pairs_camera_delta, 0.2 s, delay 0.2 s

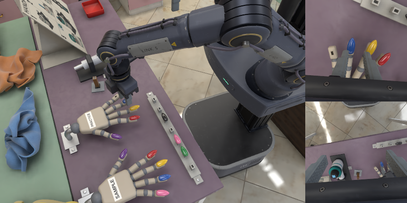R 44 -313 684, 5 56 82, 33 77 -55, 110. L -91 -10 777, 4 57 82, 64 62 -46, 28. Base. Camera 716, -4 -56 -82

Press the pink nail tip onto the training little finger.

R: position x=+0 y=+0 z=+0 rotation rx=+0.0 ry=-0.1 rz=+0.1 | L: position x=+79 y=+46 z=-44 rotation rx=-1.5 ry=-19.4 rz=-28.3 | base forward=+0 left=+0 turn_left=+0.0
